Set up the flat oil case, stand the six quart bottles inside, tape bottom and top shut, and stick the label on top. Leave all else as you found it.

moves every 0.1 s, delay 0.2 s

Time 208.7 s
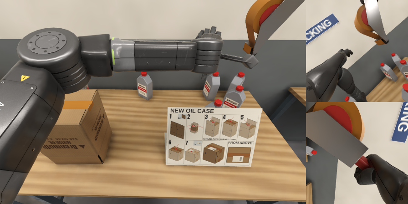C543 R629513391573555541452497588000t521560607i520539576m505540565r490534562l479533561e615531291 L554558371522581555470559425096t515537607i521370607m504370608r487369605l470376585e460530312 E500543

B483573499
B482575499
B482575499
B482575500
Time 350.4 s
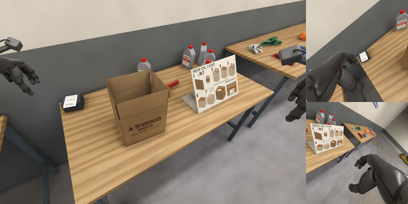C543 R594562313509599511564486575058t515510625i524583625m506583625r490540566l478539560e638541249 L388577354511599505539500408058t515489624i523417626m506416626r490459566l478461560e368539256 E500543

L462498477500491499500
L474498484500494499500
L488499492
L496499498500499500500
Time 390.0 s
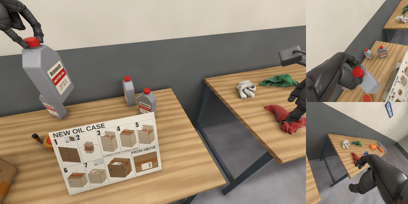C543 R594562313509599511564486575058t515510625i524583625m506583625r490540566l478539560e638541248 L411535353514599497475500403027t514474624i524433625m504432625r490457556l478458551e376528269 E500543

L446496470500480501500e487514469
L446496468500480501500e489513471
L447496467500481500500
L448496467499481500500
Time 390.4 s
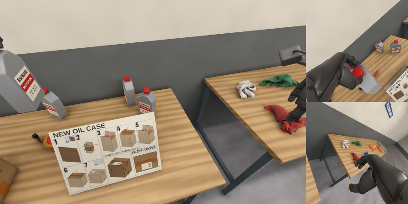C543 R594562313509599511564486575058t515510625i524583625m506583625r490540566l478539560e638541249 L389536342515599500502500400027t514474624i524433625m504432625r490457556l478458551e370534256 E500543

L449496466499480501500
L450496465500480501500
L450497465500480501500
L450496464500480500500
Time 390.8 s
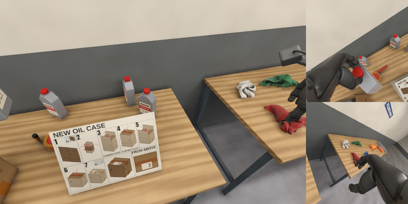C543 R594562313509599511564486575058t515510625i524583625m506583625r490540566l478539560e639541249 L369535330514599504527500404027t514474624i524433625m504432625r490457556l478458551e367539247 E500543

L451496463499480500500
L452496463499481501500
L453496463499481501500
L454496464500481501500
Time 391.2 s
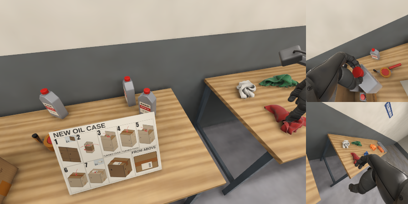C543 R594562313509599511564486575058t515510625i524583625m506583625r490540566l478539560e639541249 L349536317513599508552500414027t514474624i524433625m504432625r490457556l478458551e366544240 E500543

L455497464500481501500
L460499468499483501500
L467502473499486501500
L477508481499488501500
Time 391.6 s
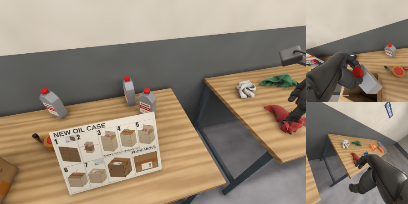C543 R594562313509599511564486575058t515510625i524583625m506583625r490540566l478539560e639541249 L330536303511599510572500430027t514474624i524433625m504432625r490457556l478458551e365547236 E500543

L486515490499490501500
L494522498499491501500
Re500498501 L499527503500490501500e501519486
L503529507500487501500
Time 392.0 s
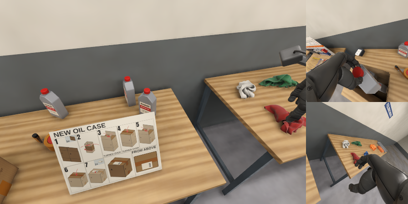C543 R594562313509599511564486575058t515510625i524583625m506583625r490540566l478539560e639541249 L320540294508599511583499444027t514474624i524433625m504432625r490457556l478458551e365550233 E500543

L504528510500484500500
L504525513500482500500
L504519516500481500500
L505513518500482500500
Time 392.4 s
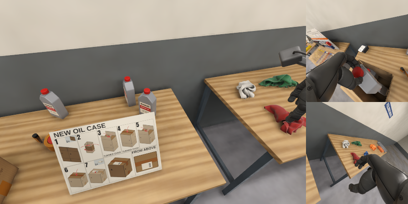C543 R594563313509599511564486575058t515510625i524583625m506583625r490540566l478539560e639541249 L319552296506599512591500458027t514474624i524433625m504432625r490457556l478458551e366556228 E500543

L505508520500484500500
L505505520500486500500
L504502517500489500500
L504500513500493500500
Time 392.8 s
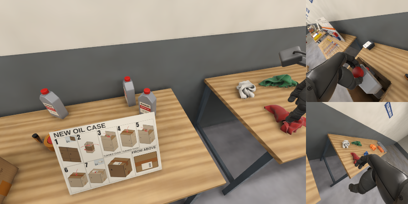C543 R594563313509599511564486575058t515510625i524583625m506583625r490540566l478539560e639541249 L320560302503599513598500480027t514474624i524433625m504432625r490457556l478458551e365555229 E500543

L503498509500496500500
L502497505
hold
hold
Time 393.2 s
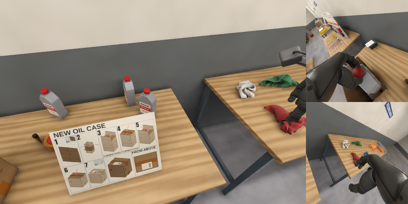C543 R594563313509599511564486575058t515510625i524583625m506583625r490540566l478539560e639541248 L321562308502599513600500491027t514474624i524433625m504432625r490457556l478458551e365552232 E500543

L502496500
hold
hold
hold
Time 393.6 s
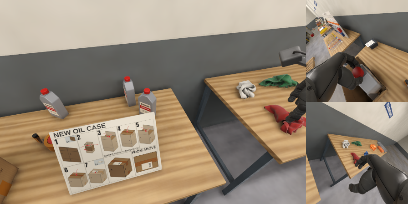C543 R594562313509599511564486575058t515510625i524583625m506583625r490540566l478539560e639541249 L321562308502599513600500492027t514474624i524433625m504432625r490457556l478458551e365552233 E500543

L503495500
L504495501
hold
hold
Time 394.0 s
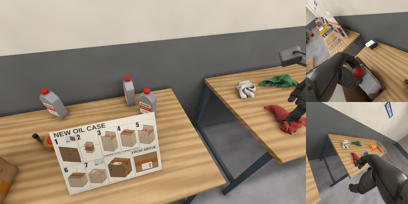C543 R594563313509599511564486575058t515510625i524583625m506583625r490540566l478539560e639541249 L321562308502599513600500492027t514474624i524433625m504432625r490457556l478458551e365552233 E500543

hold
L502498500501501500500
L503500500501502500500
L504506501502504500500
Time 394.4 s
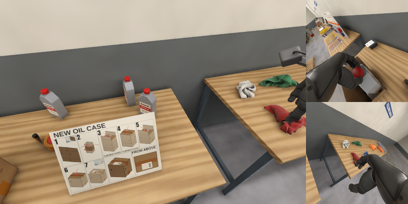C543 R594563313509599511564486575058t515510625i524583625m506583625r490540566l478539560e639541249 L321562308502599513600500492027t514474624i524433625m504432625r490457556l478458551e365552233 E500543

L504511502503505500500
L503518501
L502521500501502500500
L502520500
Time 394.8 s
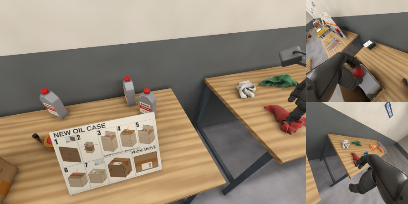C543 R594563313509599511564486575058t515510625i524583625m506583625r490540566l478539560e639541249 L322565309502599516599500487027t514474624i524433625m504432625r490457556l478458551e365553231 E500543

L502518500e501508494
L502515501e502509493
L502516501501500501500
L501522500
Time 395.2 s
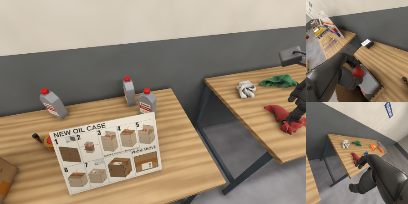C543 R594562313509599511564486575058t515510625i524583625m506583625r490540566l478539560e639541249 L322574309503599516599500486027t514474624i524433625m504432625r490457556l478458551e366556227 E500543

L501531500
L501541500
L502549500t505457479i497525490
L502555500e502506491
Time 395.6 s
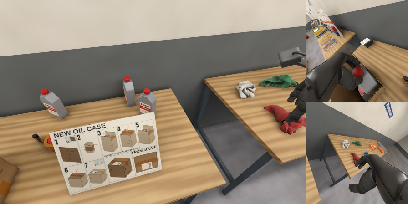C543 R594563313509599511564486575058t515510625i524583625m506583625r490540566l478539560e639542249 L322585309502599517599501486027t514474624i523433625m504432625r490457556l478458551e366559224 E500543

L501555500e501504495
L501552500e500503500
L501546500e500501501
L502535500
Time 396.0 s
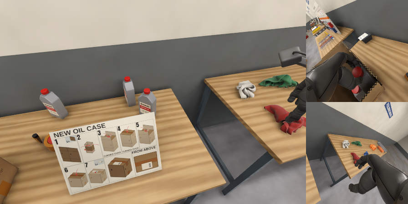C543 R594563313509599511564486575058t515510625i524583625m506583625r490540566l478539560e639541249 L322606309502599517599500486027t514474624i525433625m505432625r490457556l478458551e367561221 E500543

L502525501
L501513500e498493505
L501506500
L501501500
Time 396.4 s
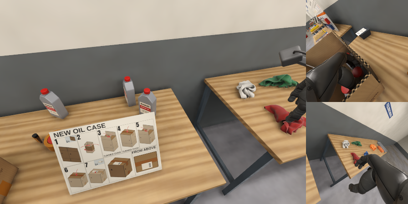C543 R594562313509599511564486575058t515510625i524583625m506583625r490540566l478539560e639541249 L322622309502599517599500485027t514474624i525433625m505432625r490457556l478458551e367560222 E500543

hold
hold
hold
L501500501t502476492i497513496m501512495
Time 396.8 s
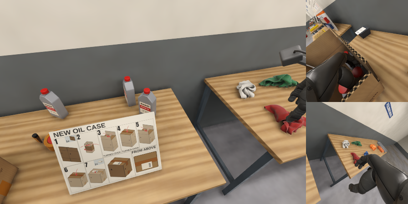C543 R594562313509599511564486575058t515510625i524583625m506583625r490540566l478539560e639541249 L322624309502599517599500485027t514474624i525433625m505432625r490457556l478458551e366558223 E500543

Lt499500500i500501500m500501500
Lt500501500i500499500m500499500
Lt500501500i500498500m500498500
Lt500501500i500498500m500498500
Lt500501500i500498500m500498500
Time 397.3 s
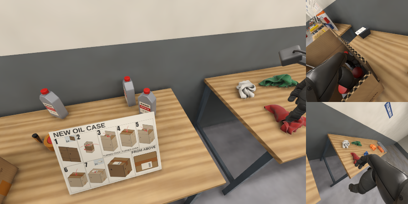C543 R594562313509599511564486575058t515510625i524583625m506583625r490540566l478539560e638541249 L322624309502598517599500485032t514477624i525432626m505430626r490457556l478458551e366558223 E500543

Lt501508500i500493500m500492500r500501504l501502502
Li499492500m501492500l500501503
Lt501505500m501495500r500502507l501502505
Li499498500m501500500r500500504l500501503
Lt500499500r500499503
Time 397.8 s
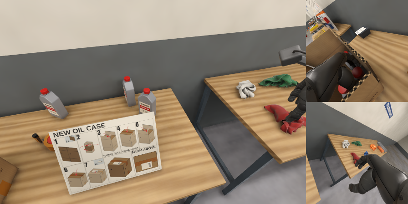C543 R594562313509599511564486575058t515510625i524583625m506583625r490540566l478539560e638541249 L322624309502598517599500485045t514483624i525425626m505422626r490458559l478459553e366558223 E500543

Lr500500502l500500502
hold
hold
Lr500501501l501500502
hold
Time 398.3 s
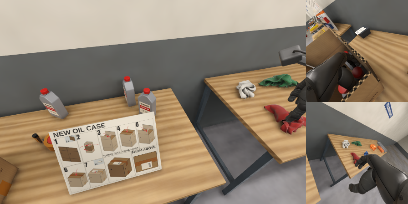C543 R594562313509599511564486575058t515510625i524583625m506583625r490540566l478539560e638541249 L322624309502599517599500485046t515484624i524423626m506422626r490459564l478460558e366558223 E500543

L501500501r500501501
L500500501r500500501
Lr500500501
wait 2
R507500501500501501500 L501493501t500506500i500495500m500495500l500501500
R515499502500502502500 L501485501i500494500m500494500
R528498502500503503500 L501471500
R539498502499504504500 L501458499
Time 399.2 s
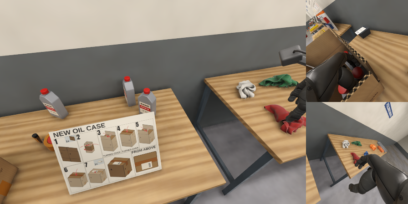C543 R594562313509599511564486575058t515510625i524583625m506583625r490540566l478539560e639541249 L322624309502599517599500485048t515485624i524422626m506421626r490460566l479461559e366558223 E500543

R547498501499505505500 L501446497
R550498502500506505500 L501440495
R550498502500506505500 L500437495e501503498
R549497502500506505500 L501439496499501500500e500502503
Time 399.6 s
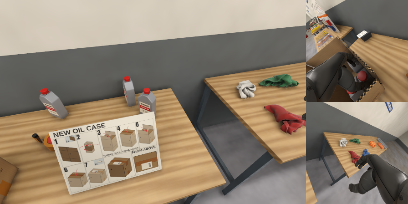C543 R607561313504599510569490572058t515510625i524583625m506583625r490540566l478539560e640547239 L321610309502598517599501486058t515489624i524417626m506416626r490460566l479461559e366559220 E500543

R549497502500506505500 L506446498499504500500
R549498502500506505500 L515455500499507500500
R548498502501505505500 L527468502498513501500
R546498502501505504500 L538479504498517502500
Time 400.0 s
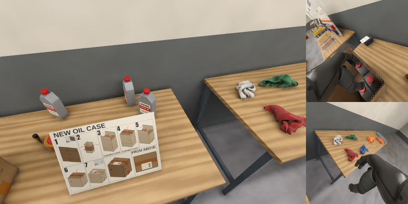C543 R625561314498599510575495566058t515510625i524583625m506583625r490540566l478539560e640552231 L322588307502599517599501484058t515489624i524417626m506416626r490460566l479461559e366560221 E500543

R536498501501504503500 L544487505498520503500
R525498501500503502500e500504500 L546490506498522503500e502506494
R513499501500502501500 L546490506498522503500e502508494
L546491506499522502500
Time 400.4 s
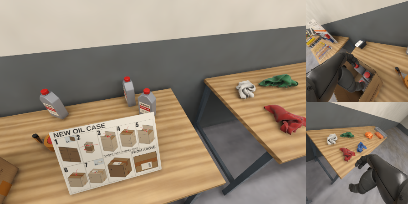C543 R642560314492599511579499561058t515510625i524583625m506583625r490540566l478539560e640553227 L334578307503599515593503465058t515489624i524417626m506416626r490460566l479461559e366560219 E500543

R500499502 L546490506499522502500
L545491506499522502500
L545491505499521503500
L544491505500520503500
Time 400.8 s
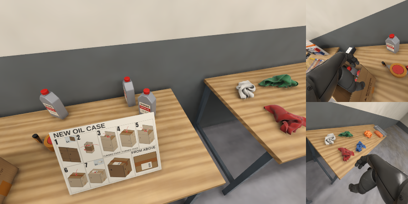C543 R645560314491599511580500560058t515510625i524583625m506583625r490540566l478539560e640554227 L352575309503599512579505439058t515489624i524417626m506416626r490460566l479461559e367562217 E500543

L545491505500521503500e499501505
L544491506500521502500
L544491505500521502500
L544491505500521502500
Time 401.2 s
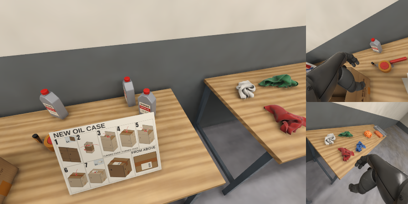C543 R645560314492599511580500560058t515510625i524583625m506583625r490540566l478539560e640554227 L369571310501599511559508420058t515489624i524417626m506416626r490460566l479461559e367562218 E500543

L544491504501521503500
L544491504501521502500
L545491504501521502500
L545491504501521502500
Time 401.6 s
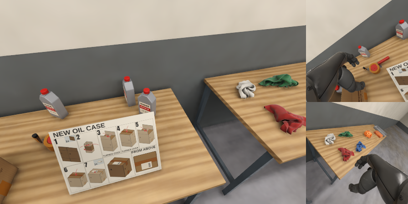C543 R645559314492599511580500560058t515510625i524583625m506583625r490540566l478539560e640553228 L386567312500599511535510407058t515489624i524417626m506416626r490460566l479461559e366560221 E500543

L544492503501520502500
L541492503501519502500
L532494502501516501500
L522495502501511501500
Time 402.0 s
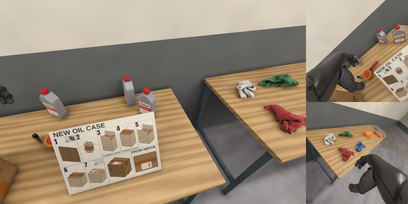C543 R645559314492599511580500560058t515510625i524583625m506583625r490540566l478539560e640554228 L403564312500599512508512401058t515489624i524417626m506416626r490460566l479461559e365556225 E500543

L511498501501506500500
hold
hold
hold
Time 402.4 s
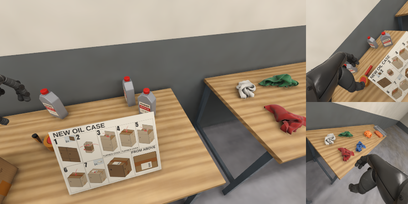C543 R645560314492599511580500560058t515510625i524583625m506583625r490540566l478539560e639553227 L413562313500599514491514401058t515489624i524417626m506416626r490460566l479461559e364553229 E500543

hold
L499500502
R499500503 L498500502
L498500502
hold
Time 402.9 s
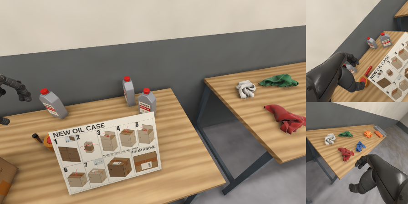C543 R645559314492599511580500560058t515510625i524583625m506583625r490540566l478539560e640553227 L413562313501599514491514401058t515489624i524417626m506416626r490460566l479461559e364554229 E500543

hold
hold
B500501502
B501502508
B501504518
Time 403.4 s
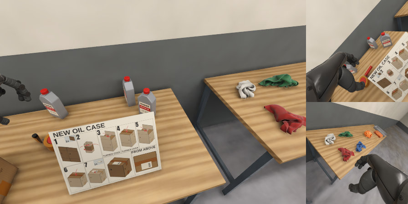C543 R645560314492599511580500560058t515510625i524583625m506583625r490540566l478539560e640553228 L413562313501599514491514401058t515489624i524417626m506416626r490460566l479461559e364554229 E500543

B502507528
B503510538
B503513546
B503515554
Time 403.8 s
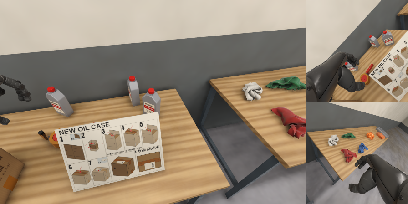C543 R645560314491599511580500560058t515510625i524583625m506583625r490540566l478539560e639553228 L413562313501599514491514401058t515489624i524417626m506416626r490460566l479461559e364554229 E500543

B504516560
B504518568
B504520574
B504521577
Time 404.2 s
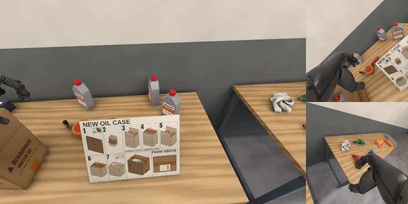C543 R645560314492599511580500560058t515510625i524583625m506583625r490540566l478539560e640553228 L413562313501599514491514401058t515489624i524417626m506416626r490460566l479461559e364554229 E500543

B505521581
B505522583
B505522584
B505522584
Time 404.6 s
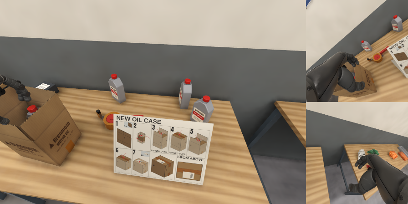C543 R645560314491599511580500560058t515510625i524583625m506583625r490540566l478539560e639553228 L413562313501599514491514401058t515489624i524417626m506416626r490460566l479461559e364554229 E500543

B505522583
B504522581
B504521576
B504519572
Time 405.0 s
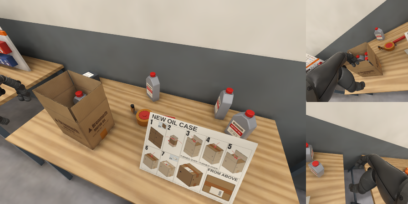C543 R645560314491599511580500560058t515510625i524583625m506583625r490540566l478539560e640553228 L413562313501599514491514401058t515489624i524417626m506416626r490460566l479461559e364554229 E500543

B504518567
B504516561
B504514553
B503512544
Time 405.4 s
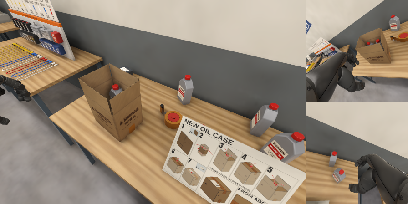C543 R645560314492599511580500560058t515510625i524583625m506583625r490540566l478539560e640553228 L413562313501599514491514401058t515489624i524417626m506416626r490460566l479461559e365554229 E500543

B502510536
B502507527
B501504518
hold
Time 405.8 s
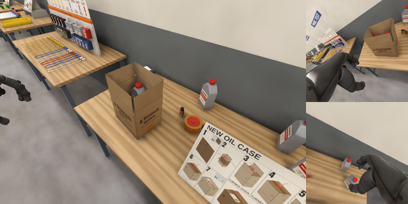C543 R645560314492599511580500560058t515510625i524583625m506583625r490540566l478539560e640553227 L413562313501599514491514401058t515489624i524417626m506416626r490460566l479461559e365554229 E500543

R501500501
hold
hold
hold
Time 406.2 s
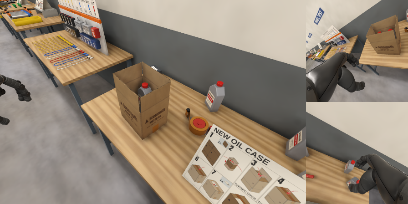C543 R645560314492599511580500560058t515510625i524583625m506583625r490540566l478539560e640553228 L413562313501599514491514401058t515489624i524417626m506416626r490460566l479461559e365554229 E500543

hold
R504505504
R510512508
R520523513
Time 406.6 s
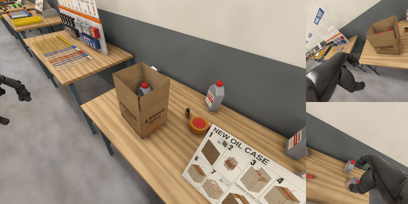C543 R645560314492599511580500560058t515510625i524583625m506583625r490540566l478539560e640553228 L413562313501599514491514401058t515489624i524417626m506416626r490460566l479461559e364554229 E500543

R527531518
R534538522
R536541524
R536542524
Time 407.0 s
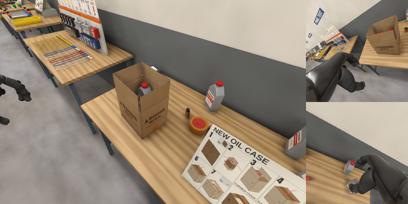C543 R651567318491599511580500560058t515510625i524583625m506583625r490540566l478539560e640554227 L413562313501599514491514401058t515489624i524417626m506416626r490460566l479461559e365554229 E500543

R536541524
R536541524501501499500
R536541524
R536542525
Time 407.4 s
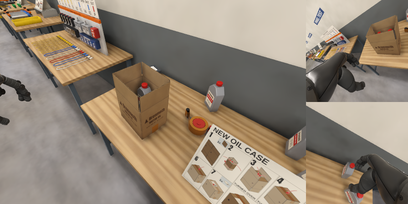C543 R665583327491599510580501560058t515510625i524583625m506583625r490540566l478539560e640552230 L413562313501599514491514401058t515489624i524417626m506416626r490460566l479461559e364554229 E500543

R536542525
R535541524
R533540522
R526537517
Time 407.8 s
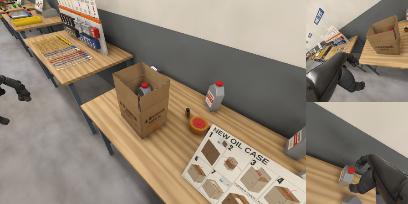C543 R679599335491599511580501560058t515510625i524583625m506583625r490540566l478539560e639550240 L413562313501599514491514401058t515489624i524417626m506416626r490460566l479461559e364554229 E500543

R517532512e494503529
R508523507
R502514503
R500507501
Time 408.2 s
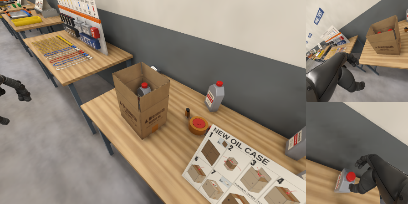C543 R689614342491599511580501560058t515510625i524583625m506583625r490540566l478539560e637551253 L413562313501599514491514401058t515489624i524417626m506416626r490460566l479461559e364554228 E500543

R499502500
hold
hold
hold
